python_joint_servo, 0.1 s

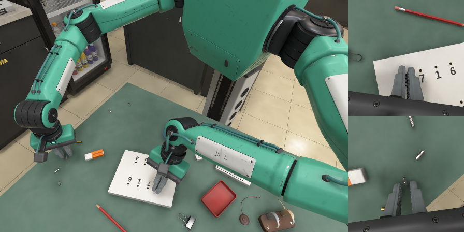R joints 74 19 -87 67 76 -81 157, 704 -108 12, 1 -1 -100, 94 -33 1, 16. L joints 87 43 -114 122 42 -76 108, 541 198 44, 48 13 -87, 27 -96 1, 4. Torso joints 689. Base. Camera 668 348 621, -47 -44 -77, -75 66 8
right.servo_j([1.288, 0.339, -1.525, 1.161, 1.331, -1.418, 2.744])
right.gripper.move(0.016)
left.servo_j([1.511, 0.751, -1.991, 2.128, 0.741, -1.320, 1.882])
left.gripper.move(0.004)
torso.move(0.689)
base.move(0.000, 0.000, 0.000)

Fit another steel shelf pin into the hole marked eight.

right.servo_j([1.286, 0.338, -1.526, 1.159, 1.330, -1.416, 2.743])
left.servo_j([1.506, 0.749, -1.992, 2.124, 0.737, -1.318, 1.883])
left.gripper.move(0.000)
